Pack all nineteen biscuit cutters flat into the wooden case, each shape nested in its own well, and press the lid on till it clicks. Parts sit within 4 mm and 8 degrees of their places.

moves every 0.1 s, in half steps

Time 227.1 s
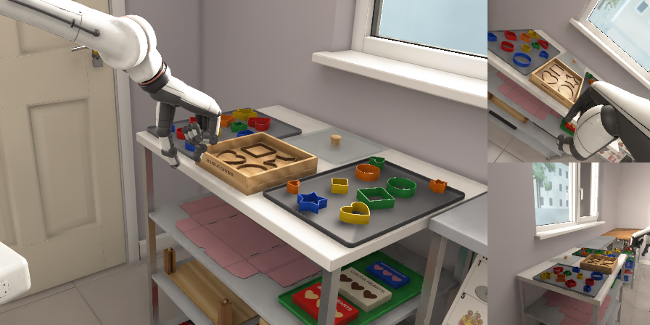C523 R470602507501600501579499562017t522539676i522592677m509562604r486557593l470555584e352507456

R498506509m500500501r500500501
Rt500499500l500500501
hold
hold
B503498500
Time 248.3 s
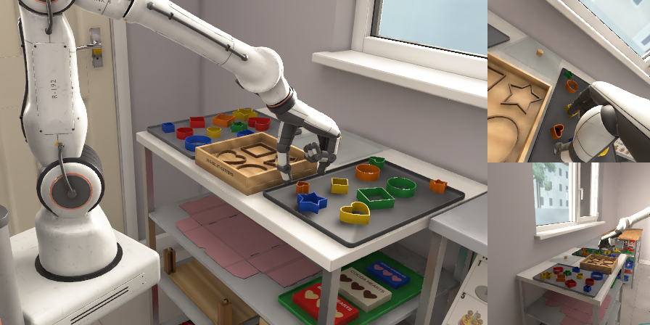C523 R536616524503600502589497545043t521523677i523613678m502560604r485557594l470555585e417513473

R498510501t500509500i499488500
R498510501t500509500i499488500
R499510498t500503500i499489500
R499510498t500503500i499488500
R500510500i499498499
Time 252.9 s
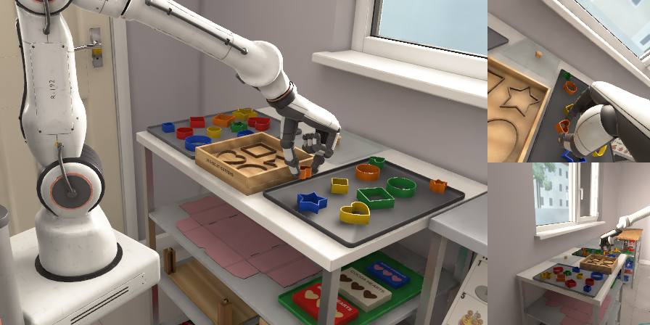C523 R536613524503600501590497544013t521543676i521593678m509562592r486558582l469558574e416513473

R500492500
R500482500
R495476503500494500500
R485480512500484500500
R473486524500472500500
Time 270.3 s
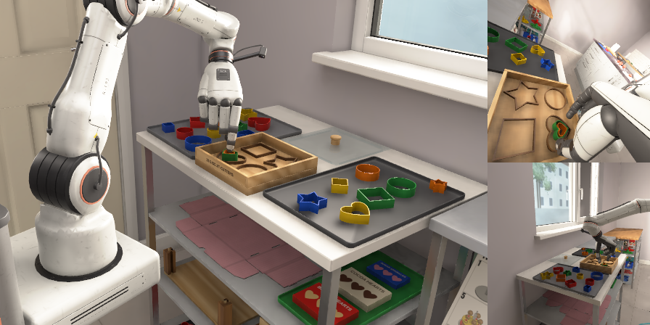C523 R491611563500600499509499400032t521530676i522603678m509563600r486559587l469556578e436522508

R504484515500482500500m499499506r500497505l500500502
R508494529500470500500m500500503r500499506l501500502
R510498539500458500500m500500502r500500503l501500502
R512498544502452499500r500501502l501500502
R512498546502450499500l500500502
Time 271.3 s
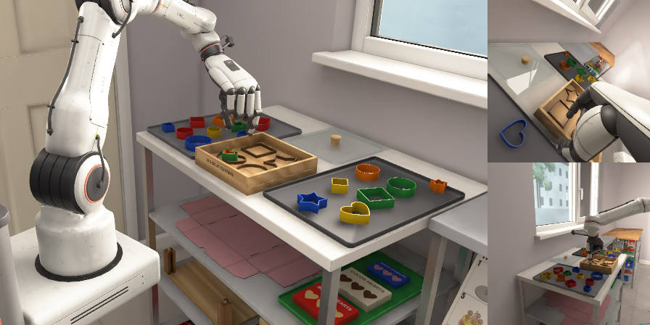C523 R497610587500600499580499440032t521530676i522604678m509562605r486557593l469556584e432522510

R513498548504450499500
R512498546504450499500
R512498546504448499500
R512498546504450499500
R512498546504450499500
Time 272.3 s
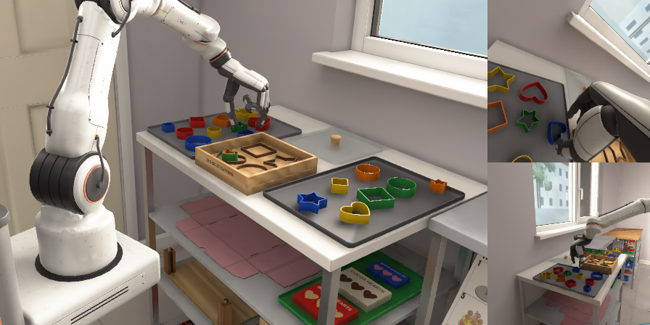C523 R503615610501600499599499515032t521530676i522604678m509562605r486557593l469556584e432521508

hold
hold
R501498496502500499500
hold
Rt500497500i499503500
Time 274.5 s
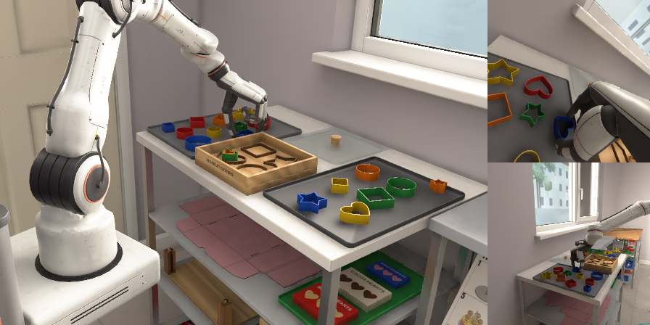C523 R502623609502600501599498516031t521530676i522603678m509562604r486557593l470556584e433521509

Rt501508499i501492499m500500495r500500496
R501496496t501506499m500500495r500500496l501501496
R501482496t500504499i500495499r500500496
R499466498i500497499m500500496r500500496l500501497
R499450498t500502500r499501498
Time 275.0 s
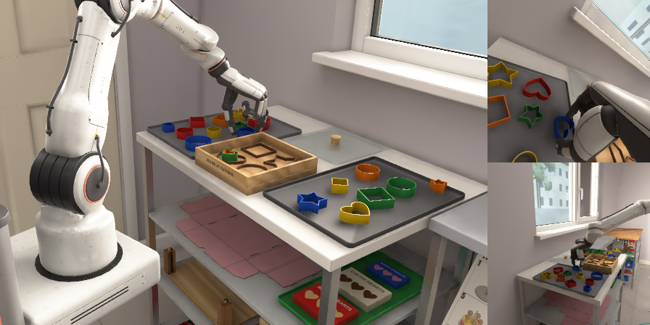C523 R502620609502600502599498516030t521531676i522602678m509562597r486557587l470557578e432521508

R499444498i500498500m500500501r499501500l500500501
R500448492500490500500t500505500i500495500
R498462484500480500500t500508499i500493499m500501499r500501499l500500499
R495480474500468500500t500506499i500494499m500501497r500501497
R494492469501456502500t500505499i500495499
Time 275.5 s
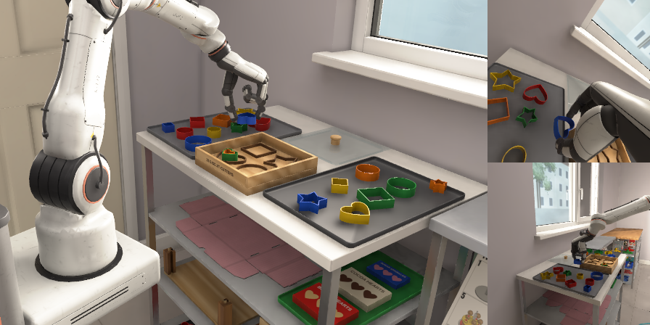C523 R501608606502600501595498530030t521531677i521602678m509563595r486558585l469558577e430517499

R492498463501448502500t500504499i501496499m500500501r500501500l501499500
R494498460501448502500t500503500i501497500m500499503r500500502l501499502
R495498464502454501500t500502500m500499504r500499504l501499503
R496498468502458501500i500498500m500499504r500499504l501499503
R494498470502460501500m500500504r500499503l501499503
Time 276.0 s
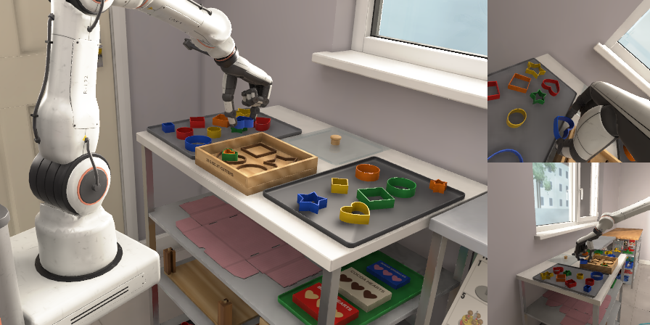C523 R499608597501600502572498570030t521530677i522602678m509562598r486558587l470557579e426514486

R495498472501462502500r500500503
R497498472501464502500t500502500m500500503l500500502
R497500472501464502500r500500502
R495500472501462502500m500500502l500500501
R495500472501462502500
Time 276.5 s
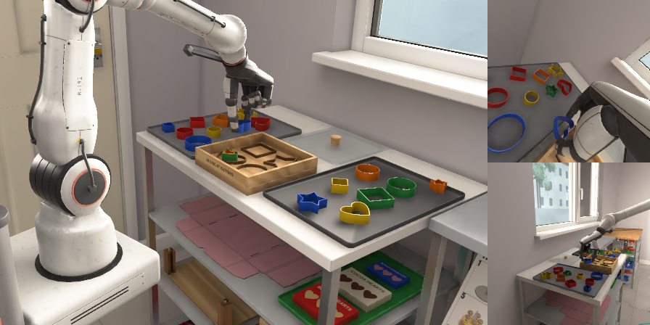C523 R498608590501600502542498591030t521530677i521603678m509561602r486558591l470556582e425513482

R496498470501460504500i500498500r500500501l501500501
R496498468501454504500
R493500467501450502500m500500501
R493500465501448504500
R492500463501446504500
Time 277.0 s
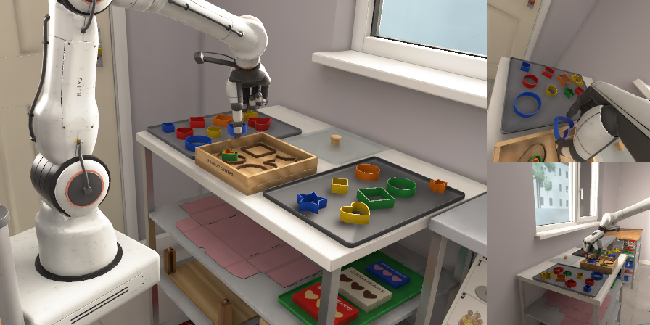C523 R496608582500600503499497600030t521530677i521603679m509561603r486558592l470556583e428514482

R494500462499446504500
R494500460499446502500
R494500462499446502500
R492500463497446505500
R492500463497444505500r500500501
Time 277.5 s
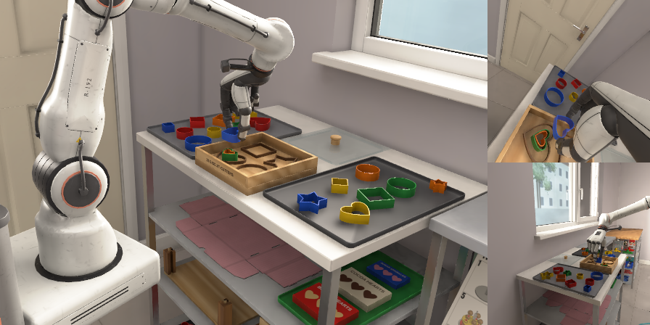C523 R494608572500600503449497586030t521531677i521602679m509561603r486558592l470556583e436515486

R493500465497448503500
R493500465497450503500
R494504470497458503500
R496512478495468503500
R496516486495480503500
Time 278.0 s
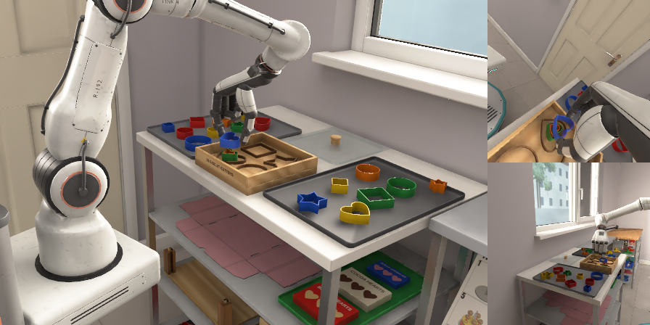C523 R493609564499600503418497557030t521531677i521602679m509561603r486558593l470556583e443518491

R498512492
hold
hold
hold
hold
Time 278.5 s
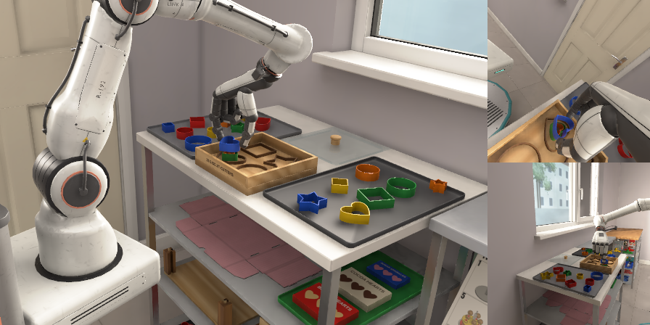C523 R492611563497600501416497554030t521531677i521602679m509561603r486558593l470556583e444519492

R499504502492484502500
R500510506486472502500
R502516508490480501500
R501516502
R499518496
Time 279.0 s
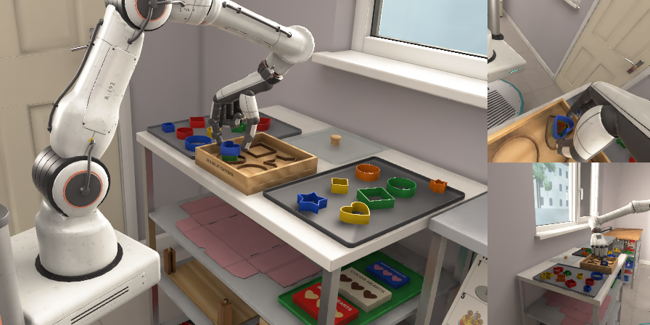C523 R493614564497600494409500542030t521531677i521602679m509561603r486558593l470556583e449522498

R497520497
R498518499
R498514499
R498506499
hold
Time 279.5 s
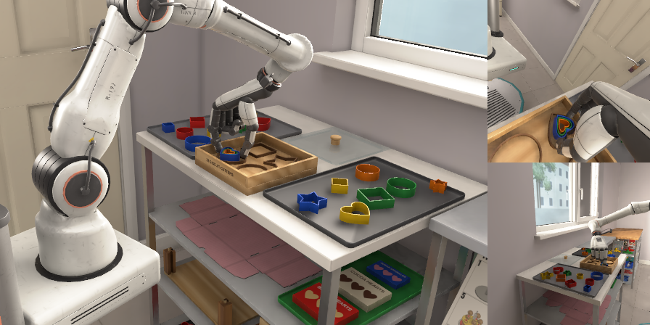C523 R492618564497600494409500542030t521531677i521602679m509561603r486558593l470556583e450522498

hold
Rt500501500
R499500498t500501500i500499500
Rt500499500i500501500
Rt500498500i500502500
Rt500497500i500502500
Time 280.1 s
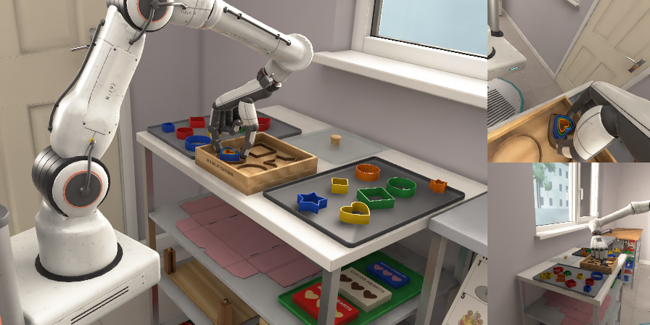C523 R492618564497600494409500542030t521531677i521603679m509561603r486558593l470556583e450522498

Rt500496500i500504500
R499490498m500500501r500500501l500500501
R499478498
R498464499i500500499m500500501
R501460498m500500501
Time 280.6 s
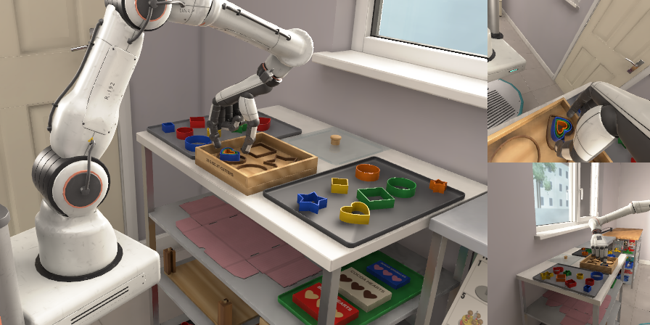C523 R492614564497600494409500542036t521526677i522607678m509561604r486558593l470556584e449522497

R513470488500504500500
R528482474500512500500
R546492455500522500500
R560498438500530500500
R568500430499532498500
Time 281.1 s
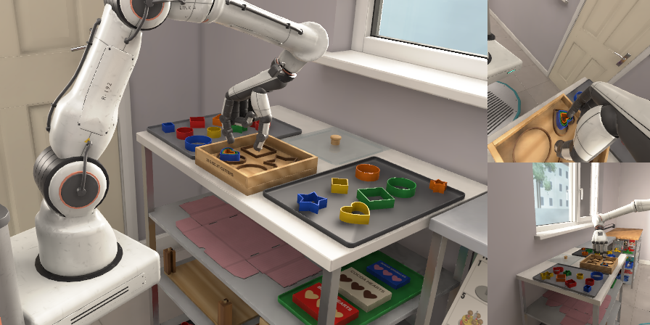C523 R502610555496600495417500556036t521526677i522607678m509561605r486558593l470556584e450521492

R570500428501532498500
R573498425501534496500
R574498427499534496500
R572498429499534496500
R574500427501536496500
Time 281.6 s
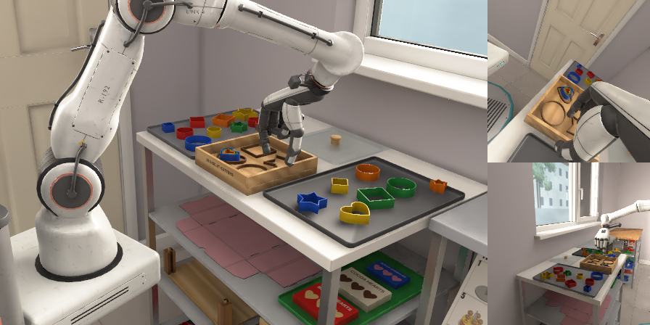C523 R523610535496600497440500580036t521526677i522607678m509561605r486558593l470556584e454521484

R574500427501534496500
R572500427501534496500
R574500429501534496500
R574498429501534496500
R574500429501534496500
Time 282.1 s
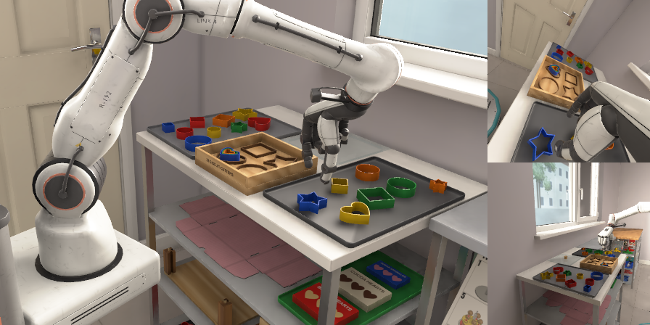C523 R544610515497600500470499595036t521526677i522607678m509561605r486558593l470556584e461524477

R570500430501534496500
R567510434501532496500
R563520440501530496500
R546524455499522496500
R529522469498514494500
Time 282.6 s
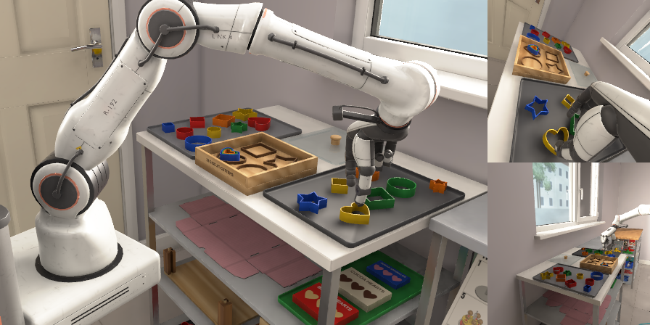C523 R561614498497600503498497600036t521526677i522607678m509561605r486558593l470556584e468528470

R513514486
R502502499499502496500
hold
hold
hold
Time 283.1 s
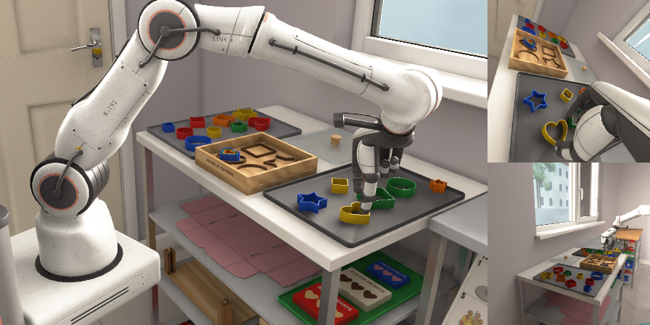C523 R563615496500600502501498600036t521526677i522607678m509561605r486558593l470556584e468528469

hold
R496498501
R497498503
R497498503
hold
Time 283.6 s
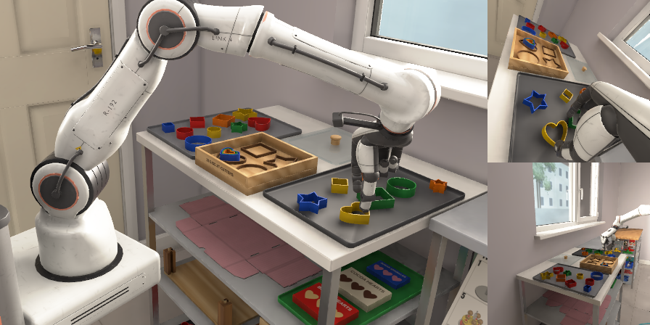C523 R563615497500600502501498600036t521526677i522607678m509561605r486558593l470556584e468528469

hold
R498506499t500497499i500503500
R498510499500498500500t500494499i500506500
R499512498t500494500
R499512498
R498516499
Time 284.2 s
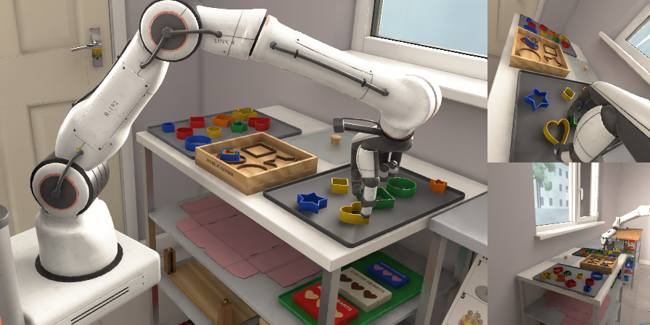C523 R563618496500600502500498600045t521520677i522612678m509561605r486558593l470556584e469529469

R496520501
R498518501
R498510501499500498500
R498504501
hold
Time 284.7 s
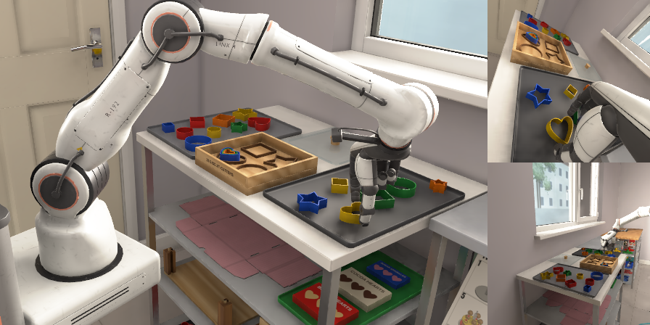C523 R563622496500600502500498600046t521520677i522612678m509561605r486558593l470556584e470529469

hold
R498500499t500506500i500498500
Rt500507500i500496500
R498500501
Ri500496500
Ri500499500
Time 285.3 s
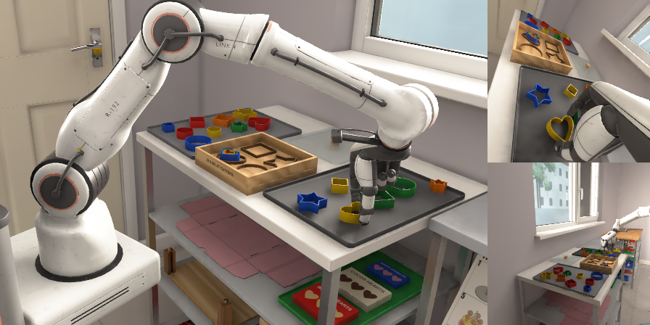C523 R563623496500600502500498600037t521526677i522608678m509561605r486558593l470556584e470530469

Rt500505499i500495500m500500498r500500498l500500499
Rt501509498i501492499m500499495r499500496l501500496
R498496499t501509499
R498482499i501492499m500500495r500500496l501501496
R498466501m500500495r500501496l501501496
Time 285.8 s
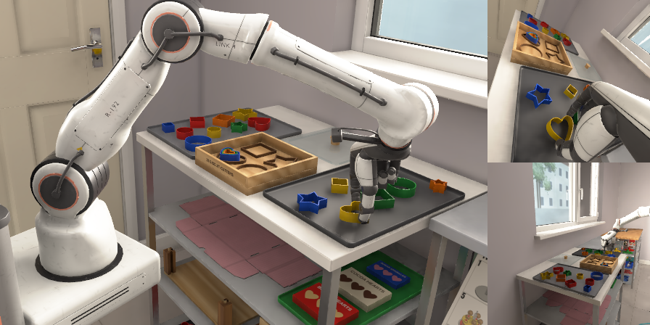C523 R563622496500600502500498600034t521528676i522607678m509560600r486557590l470556581e470529469

R498450501t500507499i500494499r500501496
R497444503t500506499i500495499m500500496r500501496l500501497
R488450509500506500500t500504500i500496500m500501496r500501496l500501497
R477464521500514500500i500497500m500502498l500501498
R459480534500524500500i500496500r499501499
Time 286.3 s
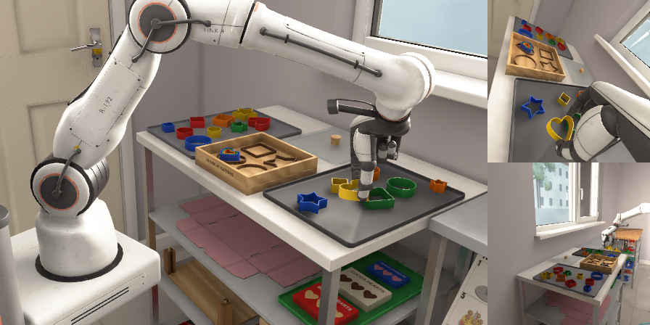C523 R561609499501600502506498600035t521528677i521607678m509562593r486559583l470558575e463525470

R448494545500532500500m500501501r499501501l500500501
R439498551500538500500t500502499i500497500m500500502r500500502l500499502
R434496557500540500500i500498500m500500503r500499503l501499503
R434496555499540498500t500501500m500499504r500499504l501499503
R436498554499540498500i500499500m500499504r500499504l501499503
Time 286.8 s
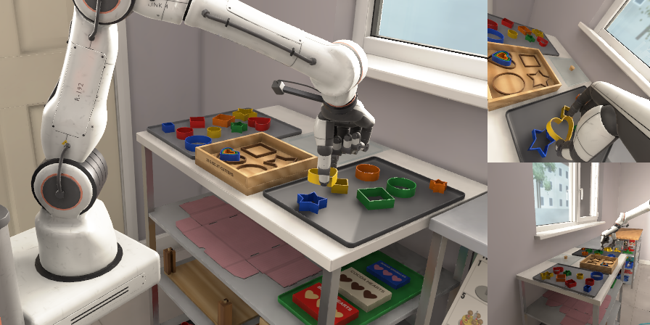C523 R545609512500600501540499592036t521528676i521607678m509562597r486558586l470557578e439515474

R436498556501540498500t500503500i500497500
R436498556501538498500r500500501
R439498551500536500500i501497500m500500501
R443498548500536500500t500502500i501498500m500500501r500500501l500500501
R450498544500532500500m500500502
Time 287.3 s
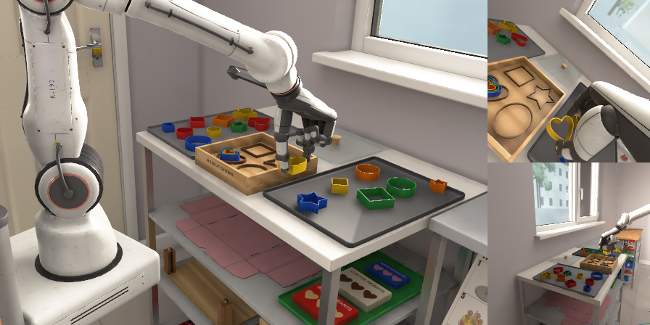C523 R529609527501600501570499571035t521528677i521607678m509561600r486558589l470556580e415513472

R455496541500528500500r500500502l500500502
R460498537502526499500i500499500m500500502
R460498536502524499500r500500502
R460498536500524500500m500500502l501500501
R460498536500526500500
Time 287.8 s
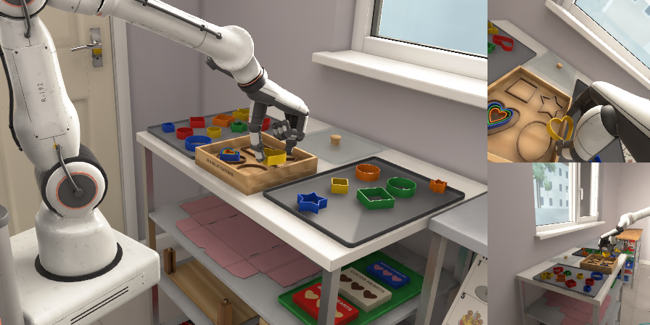C523 R517608537501600501586498551036t521528677i522608678m509561602r486558591l469556582e405514466

R460500537500526500500
R460500537500526500500
R458500538501528502500
R453500541501530502500l500499501
R445500552501536502500r500499501
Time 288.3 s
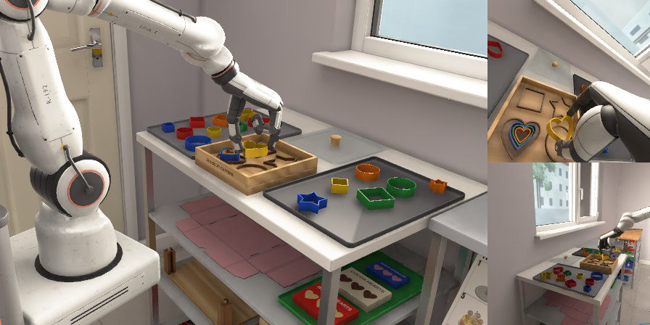C523 R505608548502600501596498526036t521528677i522608678m509561603r486558592l470556583e407514461

R444500552500538500500
R447500551498536501500t501501500
R457506540499528502500m500500501
R468518529499520504500
R483518513499510504500
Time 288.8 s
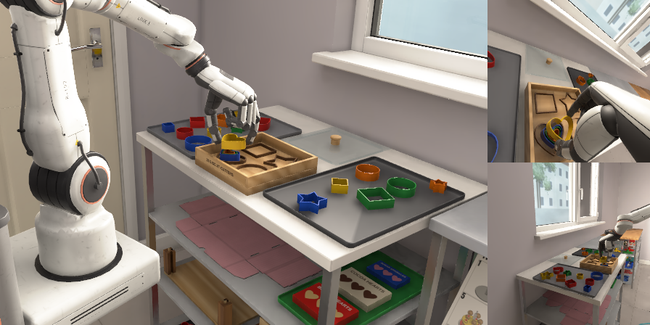C523 R493610560503600501600497496036t522527677i522608678m509561604r486557593l470555583e415513468

R495508503
R499500498501500502500
hold
hold
R499504498502502501500
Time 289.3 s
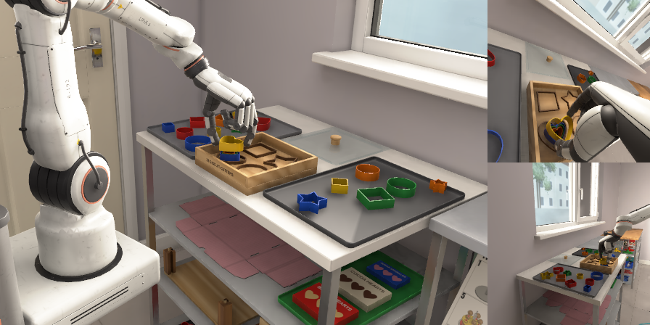C523 R492611561502600501600498495036t522527677i522608678m509561604r486557593l470555583e416513469

R497508497506502500500
R497512495506502498500
R497514497504500499500
R499520498
R502522499
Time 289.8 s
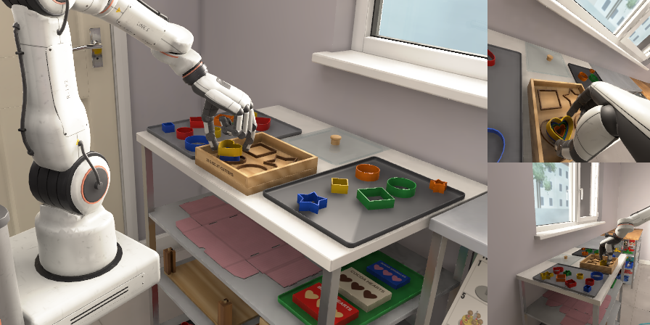C523 R491615560502600504600498494036t522527677i522608678m509561604r486557593l470555584e415513468

R500520500
R499514498
R499508498
hold
hold
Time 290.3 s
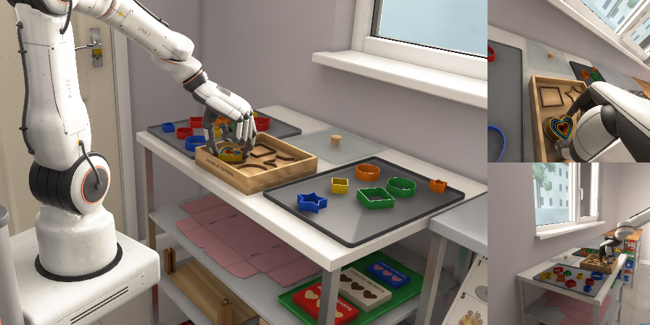C523 R491618560502600504600498494036t522527677i522608678m509561604r486557593l470555583e416513470

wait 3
R503500497
hold
hold
Rt500502500
R499500498t500501500i500499500
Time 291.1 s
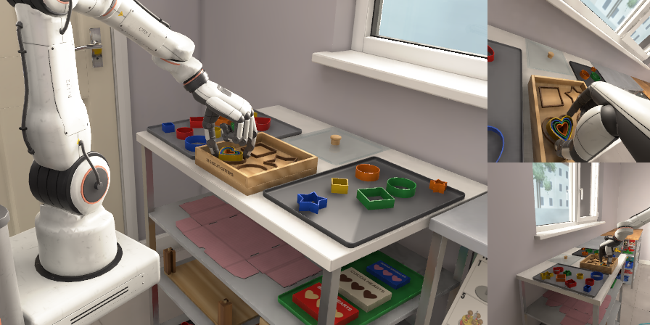C523 R492619560502600504600498494036t522527677i522608678m509561604r486557593l470555584e416513470

Rt500499500i500501500
hold
R500500500t500498500i500502500
Rt500497500i500503500
R499498498t500495500i500504500
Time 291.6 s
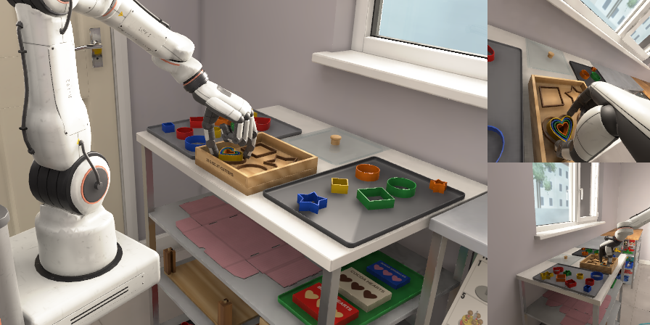C523 R492619560502600504600498494039t521526677i521610679m509561604r486557593l470555584e416513470

R499490498i500502500m500500501r500500501l500500501
R499478498
R502466499i500499500
R502462499
R500476500
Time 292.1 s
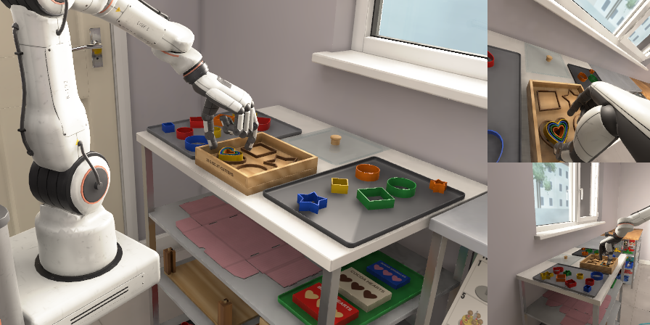C523 R492612560502600504600498494044t521522677i521612679m509561605r486557593l469555584e415513467

hold
hold
hold
R519494493t500507500i500493500
R543490489t500512500i500488500
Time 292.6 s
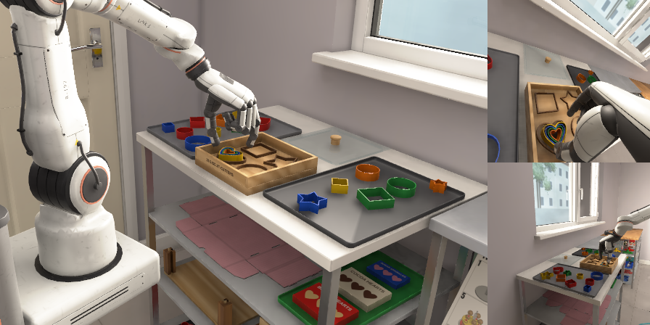C523 R494611560502600504600498494039t521525677i521608679m509561605r486557593l469555584e415513467

R568492484500504500500t500513499i500487499
R589498478t500503499i500496499
R601500475499504498500t500506499i500493499m500500498r500501498l501501498
R607498474499506498500t500502500i500497500m500501501r500500501l501500500
R609498473499506498500r500500501
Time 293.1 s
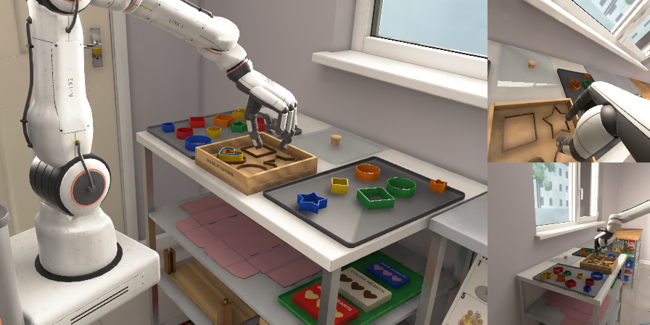C523 R520610554501600504600500491022t521536676i522596678m509562604r486557593l470555584e420513476

R611500473499506496500l500500501
R607500474499506496500t500504499i500495499m500500498r500500498l500501499
R609498473499506496500t499500500i499500500m499500500r499500500l500501500
R609498473499506496500t500504499i500497499m500500499r500500499l500500499
R611500473499506496500t500499501i500502501m500500501r500500501l500499501
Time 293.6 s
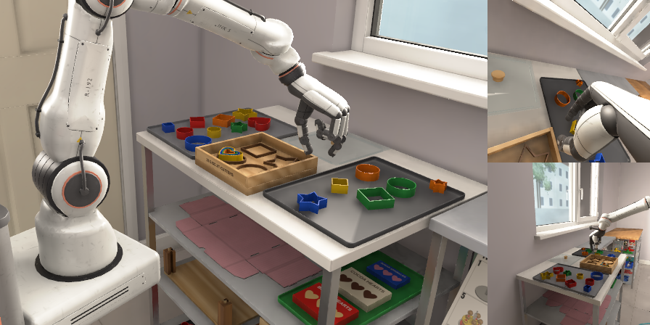C523 R548610547501600502599500486020t521537676i522595678m509562605r486557593l470556584e435515486

R609500473499506496500t500502500i500498500r501500500
R607498474499506496500t500505499i500495499m500500496r500501497l501501497
R609498475499506496500t500499500i499501500m500500501r500500501l501500500
R609498475
R611498473499504496500
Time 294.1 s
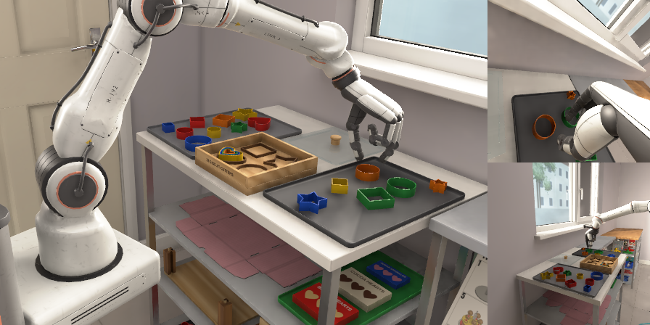C523 R581610540501600501598500482020t521538676i521596678m509562605r486557594l470555584e455523493

R611498473498506494500i500501500l500500501
R609500473498506494500
R605500474501506496500
R601508475501506496500
R590520480499504496500
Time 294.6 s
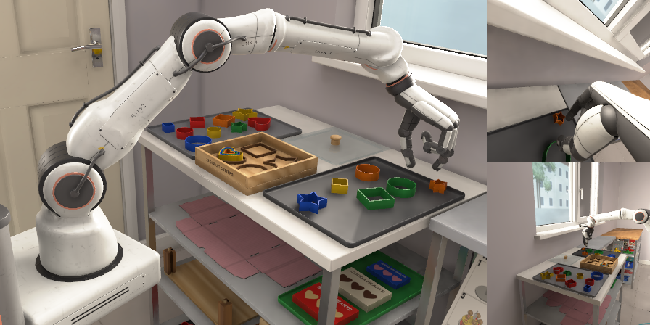C523 R610612533501600500597499477021t521537676i522596678m509562606r486557594l470555585e477540497

R569526486499504496500
R545522490
R521510494
hold
hold
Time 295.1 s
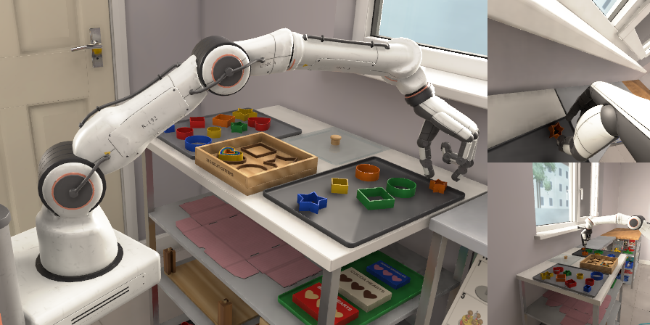C523 R619616531502600500597498476021t521537676i522596678m509562606r486557594l470555585e487551498

hold
hold
R498498501
hold
R497496503
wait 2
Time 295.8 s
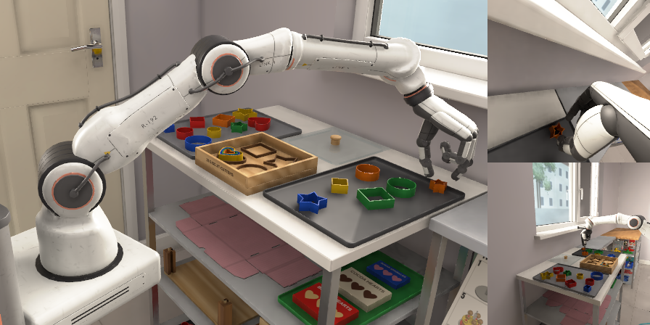C523 R619616531503600500597497476021t521537676i522596678m509562606r486557594l470555585e486550498

R498498499
hold
R496502499
R492510502
R490516503
R494520502499498498500
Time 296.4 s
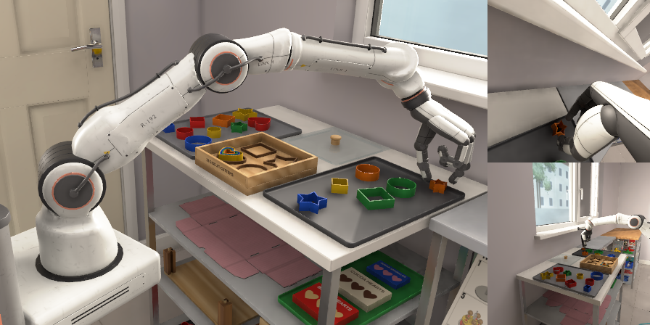C523 R618619531503600500597497476021t521537676i522596678m509562606r486557594l470555585e486550498

R498518499
R498514499500500500500
R498508499
hold
hold
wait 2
